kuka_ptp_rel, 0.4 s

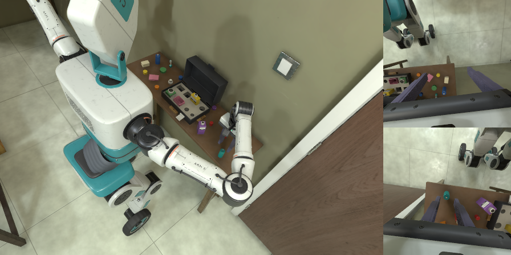R joints 103 79 -96 118 -84 94 -138, 374 -366 100, 0 1 -100, 5 100 1, 45. L joints 2 122 16 110 126 -94 25, 341 389 262, 0 0 -100, 0 100 0, 128. Torso joints 293. Base. Camera -204 -559 980, 48 33 -81, 71 -69 14

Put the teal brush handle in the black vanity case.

R: PTP_REL {A1 -1.14, A2 0.57, A3 -0.55, A4 0.04, A5 -1.07, A6 -1.30, A7 -0.60}
